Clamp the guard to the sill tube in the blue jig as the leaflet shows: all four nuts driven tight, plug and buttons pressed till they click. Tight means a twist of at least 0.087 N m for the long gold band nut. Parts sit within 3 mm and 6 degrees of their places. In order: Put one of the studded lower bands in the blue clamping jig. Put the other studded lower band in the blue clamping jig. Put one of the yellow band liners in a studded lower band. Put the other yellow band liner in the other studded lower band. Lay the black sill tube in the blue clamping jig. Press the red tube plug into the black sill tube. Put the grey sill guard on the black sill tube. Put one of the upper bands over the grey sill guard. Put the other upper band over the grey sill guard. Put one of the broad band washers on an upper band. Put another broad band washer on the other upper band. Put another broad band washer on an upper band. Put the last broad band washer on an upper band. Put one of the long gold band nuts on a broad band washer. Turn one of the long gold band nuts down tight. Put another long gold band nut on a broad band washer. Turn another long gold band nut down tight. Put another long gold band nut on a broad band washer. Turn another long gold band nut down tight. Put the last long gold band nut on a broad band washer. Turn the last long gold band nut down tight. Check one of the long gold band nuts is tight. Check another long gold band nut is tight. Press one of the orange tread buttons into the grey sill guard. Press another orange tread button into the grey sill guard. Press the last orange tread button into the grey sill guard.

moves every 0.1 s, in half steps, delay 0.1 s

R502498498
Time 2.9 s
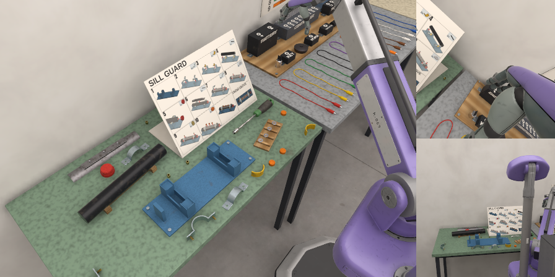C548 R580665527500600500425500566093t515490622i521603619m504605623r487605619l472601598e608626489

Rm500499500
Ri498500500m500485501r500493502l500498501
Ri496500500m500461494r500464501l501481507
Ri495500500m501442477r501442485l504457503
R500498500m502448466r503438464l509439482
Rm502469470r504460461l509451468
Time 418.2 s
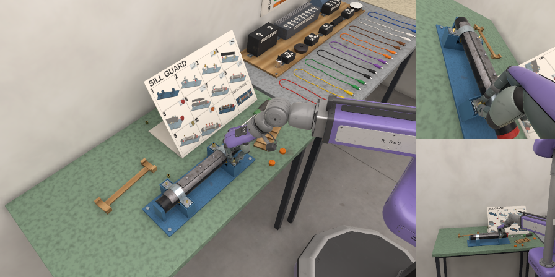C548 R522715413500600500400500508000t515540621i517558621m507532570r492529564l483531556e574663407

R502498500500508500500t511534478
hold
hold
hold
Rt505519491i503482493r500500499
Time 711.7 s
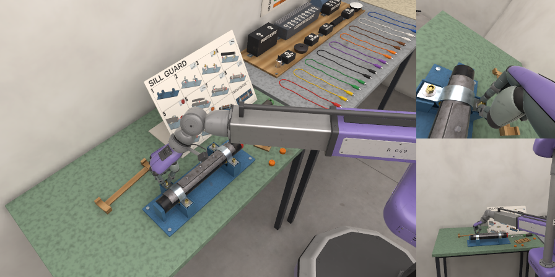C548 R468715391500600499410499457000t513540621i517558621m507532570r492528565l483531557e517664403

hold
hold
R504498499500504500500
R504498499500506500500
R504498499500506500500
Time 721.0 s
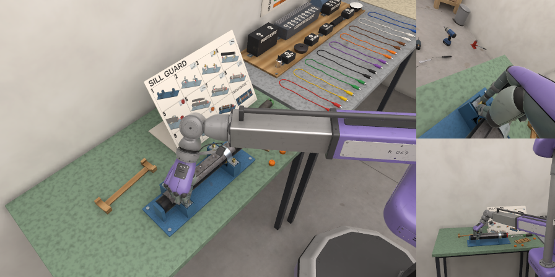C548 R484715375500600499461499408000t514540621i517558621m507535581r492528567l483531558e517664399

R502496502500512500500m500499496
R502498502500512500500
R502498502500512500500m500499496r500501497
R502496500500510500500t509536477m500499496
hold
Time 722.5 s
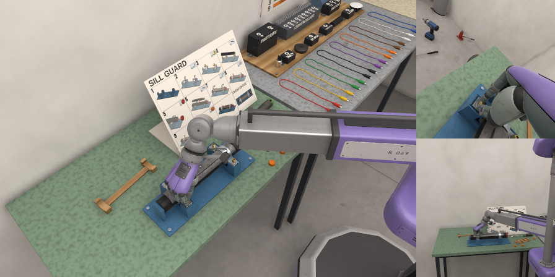C548 R484715375500600499444499417000t513540621i517558622m507533570r492529564l483531557e522664397

hold
R502498502500506500500
R502496502500510500500
R502498502500514500500
R500498502500512500500t513537476
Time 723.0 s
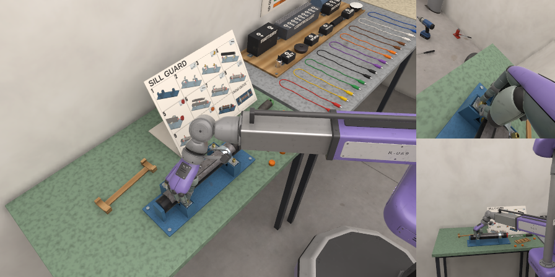C548 R484715375500600499440500420000t512541621i517558622m507533570r492529564l483531557e523664397

R500496502500508502500
hold
hold
R502498502500504500500
R502498502500508500500
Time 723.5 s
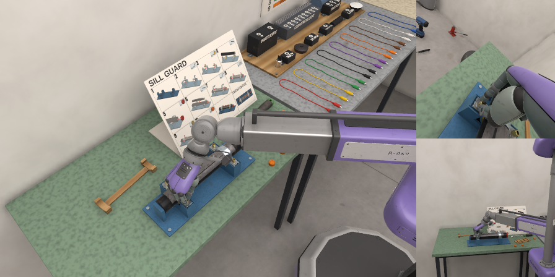C548 R484715375500600499436499423000t512540621i517558622m507533570r492529564l483531557e524664396

R500498502500508500500
R500498502500508500500t515537476i507464481
hold
hold
hold
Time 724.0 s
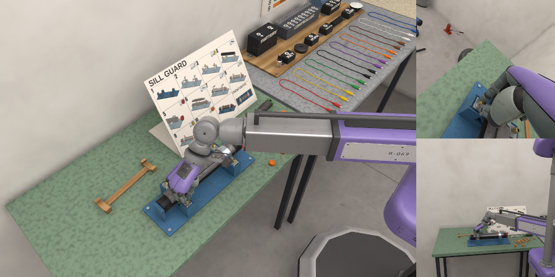C548 R484715375500600499432499427000t512540621i517558622m507533570r492529564l483531557e526664395

R500496502t509521491i503481493r500500499
Rt499500500i501500500r500500499l501500500
R502496500t499499500i498501500r499500500l500500499
Rr499500500l500500501
Rt500499499i497500500r500500499l500500501
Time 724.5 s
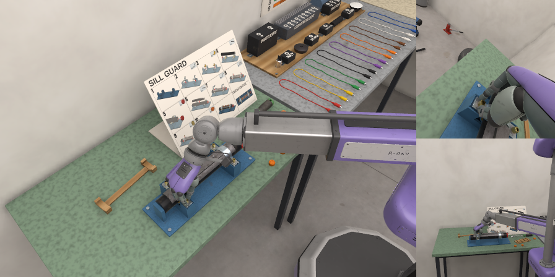C548 R484715375500600499432499427000t512538622i519560622m507533570r492529564l483531556e525664395

Ri499501500r501500500
Rt501496499i499504500m500500501
Rt503491500i498507501m500501508r500500505l500499505
Rm500502509r499501510l500501509
Rt502496501i499502500m500502509l500500507
Ri500499500m500503505
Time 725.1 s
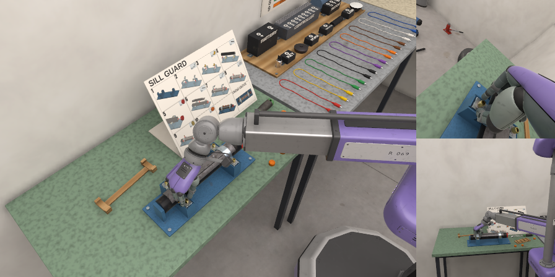C548 R484715375500600499432499427004t514531621i516567623m507534576r492529569l483530561e526664395

R502488502i500498500m500501503r499501503l500500505
R502472502t501500500m500501506r499501503l500502506
R508454511502498502500l500501503
R519440529505496505500r500501502l500501502
R531440554510490509500l500501502
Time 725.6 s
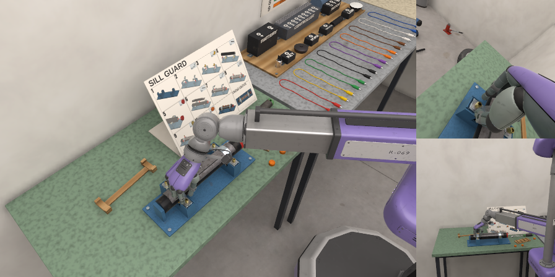C548 R484711376500600500432500427005t515530622i516565623m507536585r491531578l482532569e526660396

R537452577512486508500
R540470593513482504500
R537484603512480498500l500500501
R538496605508476497500
R535504604503474495500
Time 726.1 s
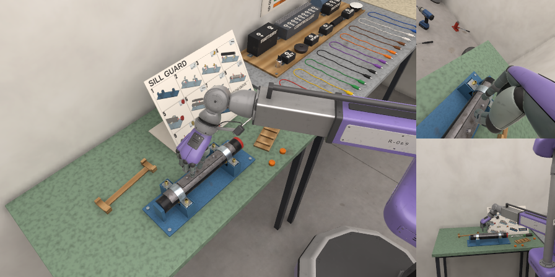C548 R492701394495600508441503419006t515530622i516565623m507536586r491532579l482532570e533651409

R537510603499472496500
R537516603495470495500
R538522595493472495500
R532524580491478493500
R526524561493484493500
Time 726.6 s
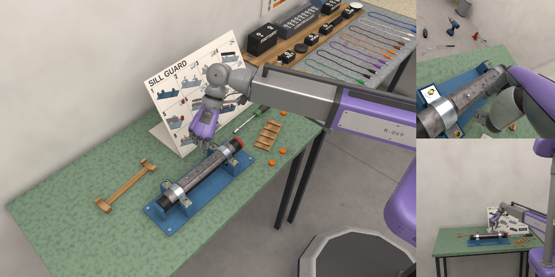C548 R501704419496600505461503408006t515530622i516565623m507536586r491532579l482532570e533653433

R520520545493488493500
R515514528495490495500
R509504517
hold
R502498500
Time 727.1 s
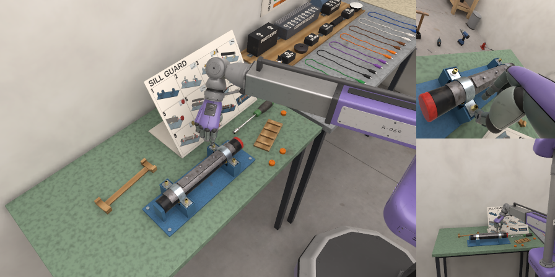C548 R505709429500600500471500404006t515530622i516565623m507536586r491532579l482532570e532658445

hold
R502498500
hold
R502500502500508500500
R504506501500522500500
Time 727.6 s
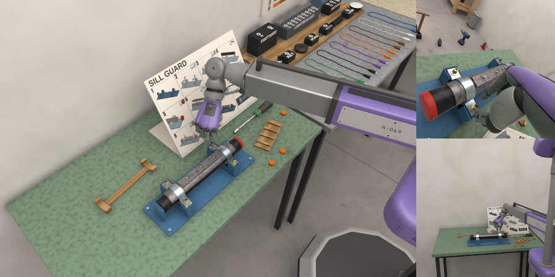C548 R505709429500600500471500404006t515530622i516565623m507536586r491532579l482532570e532658445

R504512501500532500500
R504514499500536500500
R502516500500528500500
R504516499500516502500
R504516501
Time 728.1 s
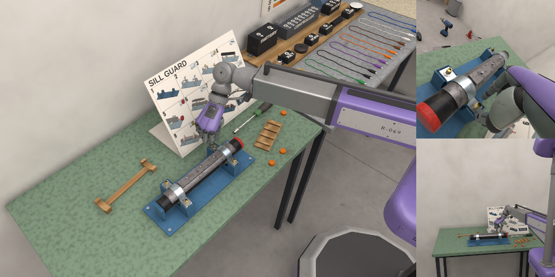C548 R505713429501600500449500414006t515530622i516565623m507536586r491532579l482532570e538661443

R504514501
R502508502
hold
R502500500
hold
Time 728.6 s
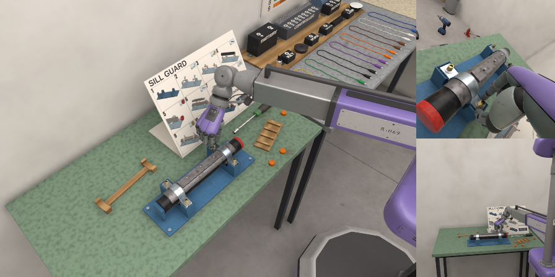C548 R505715429500600500448500414006t515530622i516565623m507536586r491532579l482532570e539664443

hold
Rt500501500i500498500
Rt500505500i500495499
hold
Rt500504500i501496499
Rt500504500i500502500
Rt500504500i499507501
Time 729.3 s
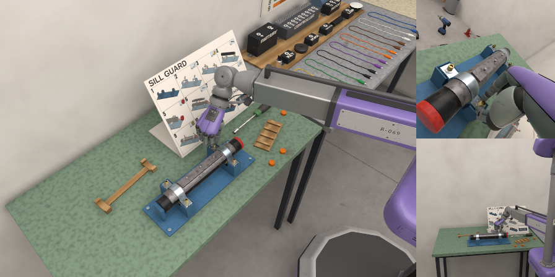C548 R505716429500600500448500414000t515534622i516561622m507536586r491532579l482532570e539664443

Ri499508501m500500501
Rt500504500i499507501
Rt500504500
Rt500501499i500499500r500500499
Rt501510495i502489498m500500498r500499497l501500499
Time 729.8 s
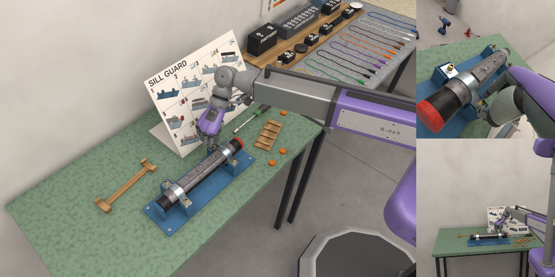C548 R505715429500600500448500414000t515538623i515570623m507536587r491532579l482532570e539664443

Rt500504498i501495499m500498496r500499496l501499496
Rt502516493i502484496m500498496r500499496
R502496500t504528485i504475491m500498496r500499496l501499496
Rt506534478i506468485m500498496r500499496l501499496
Rt505531481i505473488m500498496r500499496l502500496
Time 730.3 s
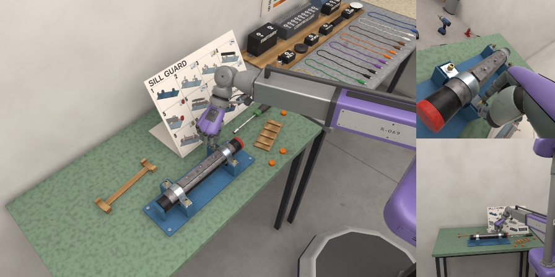C548 R505716429500600500448500414000t515541621i516560621m506535584r491530574l483531566e539664443

Rt503524488i503482494m500498496r500499496l502500496
Rt502515493i501491497m500498496r500499496l501500496
Rm500498496r500499496l500499496
Rt503519491i502486496m500499496r500499496l500500497
Rt504524487i504480493m501499496r500499496
Rt504527485i504476491m501499496r500500496l500501499
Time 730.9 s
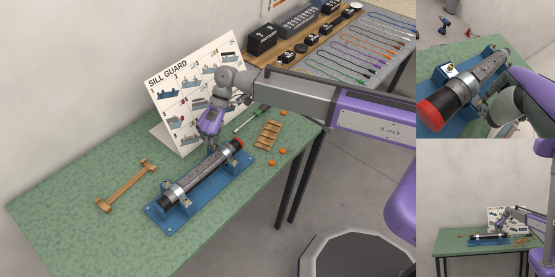C548 R505716429500600500448500414000t515541621i516561621m506534581r492529568l484530558e539664443

Rt505530482i504473488m500499496
Rt506533479i503470485m500499496r500500497
Rm500499496r500500497
Rt506531481i504473488m500499496
R502496500t505526485i503479492m500499496l501500500
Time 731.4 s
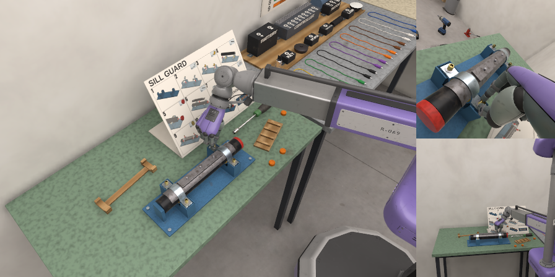C548 R505716429500600500448500414000t514541621i517559621m507533576r492528565l483531557e539664443

Rt507531481i505474489m500499496
R502496500500504500500t507534478i503470485m500500496
R502496498500508500500i499470485l500500501
R502496500500512500500t508533479
R500496500500512500500i504470486
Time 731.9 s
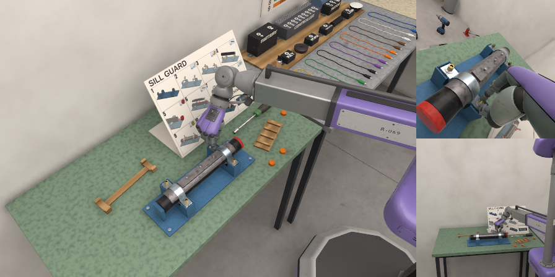C548 R505716429500600500446500416000t513541620i518559622m507533570r492528564l483531556e539664443

R500496500500512500500t510534478
R500496500502512500500
R500496500502512500500
R500496500500512502500
hold
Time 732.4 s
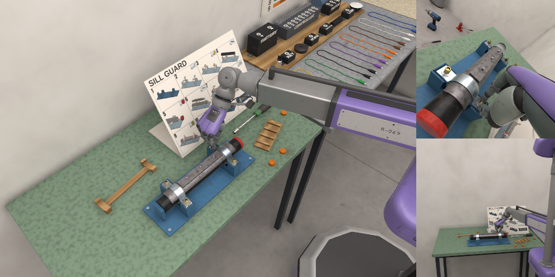C548 R505716429501600501438501421000t513541620i517559622m507533570r492528564l483531556e542664441

hold
R500496502500502500500t512534478i505471486
hold
hold
R500496502500504500500
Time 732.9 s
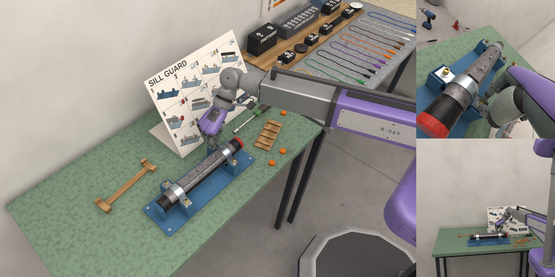C548 R505716429500600500436500423000t512541620i517559621m507533570r492528564l483531556e543664441

R500496502500506500500
R500496502500508500500t513535477
R500496502502508502500
hold
hold
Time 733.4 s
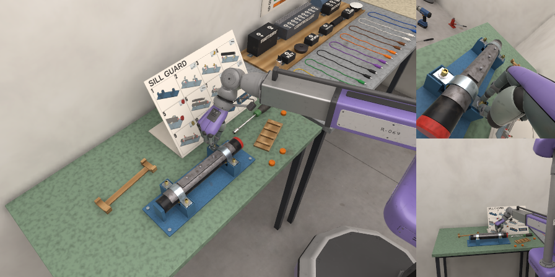C548 R505716429500600501432500426000t512541620i517559621m507533570r492528564l483531556e544664440

R498496502500502500500
hold
Rt514535477i505472487
R500496502500502500500
R500496502500506500500
R500496502500508500500
R500496502500510502500
hold
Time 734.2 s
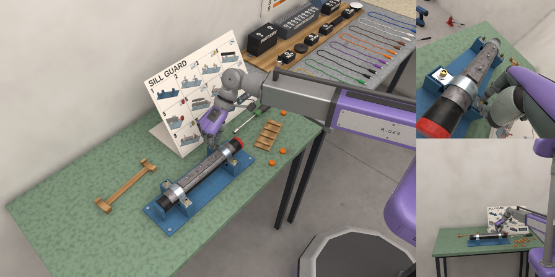C548 R505716429500600501430501428000t513541621i517559622m507533570r492528564l483531556e544664439

Rt515535477
R500496502500502500500
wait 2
R500496502500504500500
R500496502500506500500
R500496502500506500500
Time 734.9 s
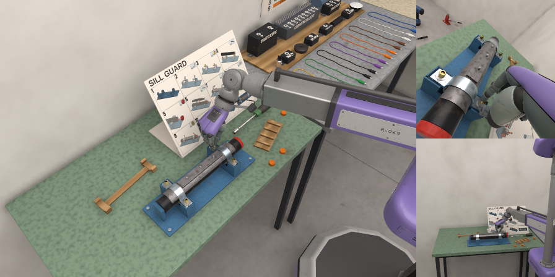C548 R505716429500600501428500430000t513541621i517559622m507533570r492528564l483531556e545664439

Rt516535476
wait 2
Rt509520491i501485495r500500499
Rt499500500i500499500r501500500l501500500
Ri500501500r500500499l500500499
Rt500500499r499500500l499500500
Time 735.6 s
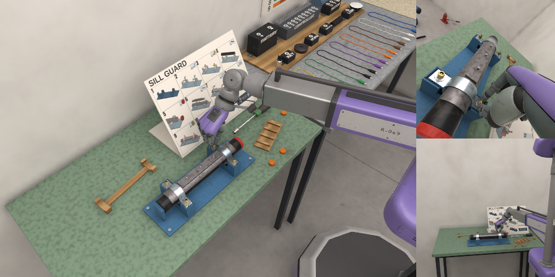C548 R505715429500600500427501432000t513540621i516560622m507533570r492528565l483531556e545663439

Rt501500499i501500499r499500500l500500501
R502496500t501499500l500500501
Rt501500500
Rt503500500i498509501m500504517r500503513l500501514
Rt503507498i498502501m500503515r500503511l500501513
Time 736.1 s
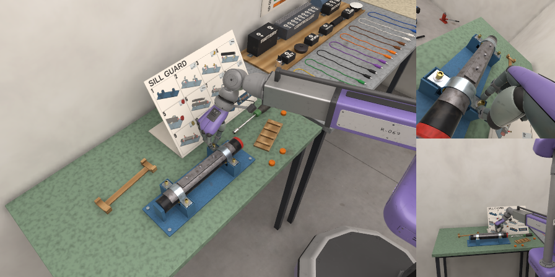C548 R505715429500600501426501432000t513538621i518562621m507533570r492528565l483531556e545663439

Rt503513495i499495499m500501507r500501504l500501506
Rt504519492i502484496m500499496r500499496l501500497
R504490499t501490501i499501500m500501503r499501502l500501502
R504480497t501487502m500501503r499501503l500500503
R504464497t501486502l499501504
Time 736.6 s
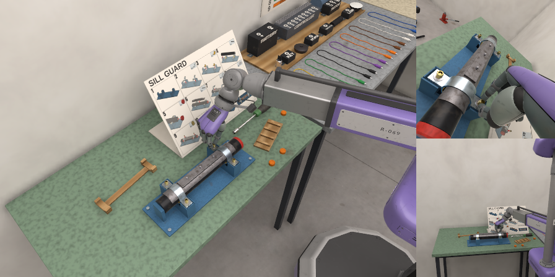C548 R505715429500600501426501432000t514540621i517562622m507535581r492530573l483531564e545663439

R502450500t500494501m499501503r500500502l500501502
R502454502t500501500l500501502
R502472502
Rm500500501
Rl500500501
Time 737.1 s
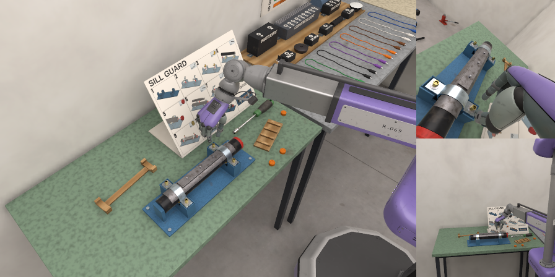C548 R505706429500600501426501432006t515530622i515565622m506536586r491531578l482532569e545656438

hold
Rl500500501
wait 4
R533490503503492506500t500496500i500504501
R563486504504484510500t500493500i500506501
R595488500506476511500t500494500
R609500496506472509500
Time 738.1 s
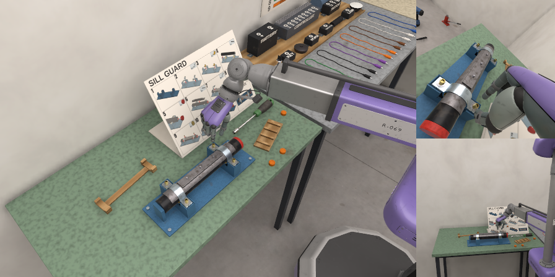C548 R510705429497600502430499429010t515528622i515569623m506536587r491531578l482532570e551655439

R613512487505470505500
R614520481502472502500
R609528476499472496500
R605534474499472492500
R595540476498472490500
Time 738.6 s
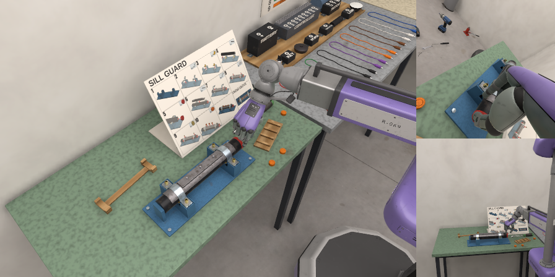C548 R536708426492600504448499415014t515524622i515571623m506536587r491531578l482532570e572658436

R585542478496474488500
R566538485496478488500
R549530488496484490500
R527516493497490494500
hold
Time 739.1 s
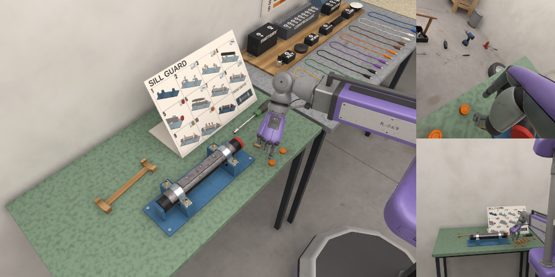C548 R554718421498600501465500406014t515524622i515571623m506536587r491531578l482532570e582665434

hold
R500500502
hold
hold
hold
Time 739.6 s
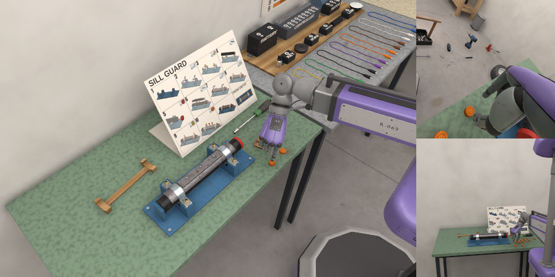C548 R555719421500600500467500406014t515524622i515571623m506536587r491531578l482532570e582666434

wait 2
R500524502
R500546502
R500554502
R502544500
R502534500
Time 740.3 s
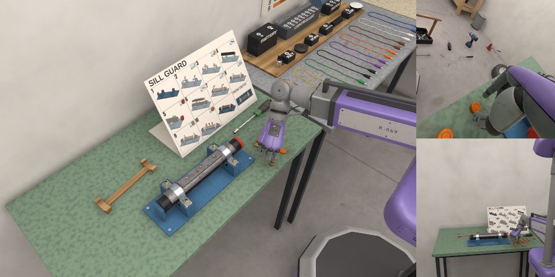C548 R555727421500600500467500406014t515524622i515571623m506536587r491531578l482532570e581672435

R502524500
R502512502
R502504502
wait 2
Rt500504500i500493499
Rt500505500i500492499
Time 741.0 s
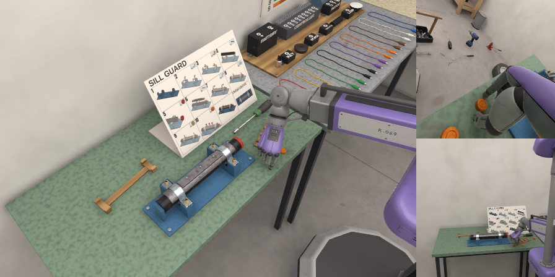C548 R555731421500600500467500406014t515525622i515571623m506536587r491531578l482532570e581676435

Rt500505500
R502500500500502500500t500505500i500498500
Rt500505500
Rt500500499i500499500
Rt500502499i500501500
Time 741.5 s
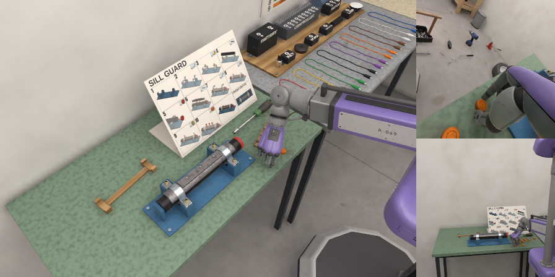C548 R555731421500600500466500406006t515529622i515565623m506536587r491531578l482532570e582676435

Rt501506498i501495499m500500499r500500498l501500500
Rt501511497i501491498m500498496r500499496l501499497
Rt501512497i502488498l502499496
Rm500498496r500499496
Rm501498496r500499496l502500496
